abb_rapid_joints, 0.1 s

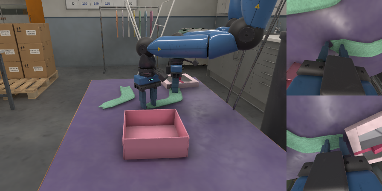R joints -32 -6 94 0 -88 25, 345 -53 14, 1 0 -100, 12 -99 0, 32. L joints -9 3 84 2 -88 -41, 438 150 14, -3 -3 -100, -76 -65 4, 36. Torso joints 787. Base. Camera 304 889 340, 19 -91 -36, -98 -20 -1
T_ROB_R: MoveAbsJ [-31.7,-6.4,94.1,-0.3,-87.6,24.7], vmax, fine, tool0;
T_ROB_R: g_MoveTo 32.4;
T_ROB_L: MoveAbsJ [-9.1,3.0,83.7,2.0,-88.4,-40.5], vmax, fine, tool0;
T_ROB_L: g_MoveTo 36.4;
Set_torso [787.4];
Set_base [0.0,0.0,0.0];

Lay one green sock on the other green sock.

T_ROB_R: MoveAbsJ [-31.7,-6.2,93.4,0.0,-87.3,24.7], vmax, fine, tool0;
T_ROB_R: g_MoveTo 22.5;
T_ROB_L: MoveAbsJ [-9.1,3.1,83.3,2.2,-88.4,-40.5], vmax, fine, tool0;
T_ROB_L: g_MoveTo 26.4;
Set_torso [786.5];
Set_base [0.1,0.0,0.0];
